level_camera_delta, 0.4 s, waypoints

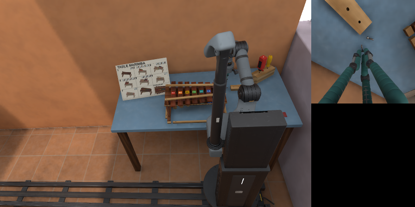R 378 1300 1371, -5 100 4, -12 4 -99, 11. Base. Camera 1329, -11 73 68, 99 15 0

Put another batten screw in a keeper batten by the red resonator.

R366431493510544474497 B500500500
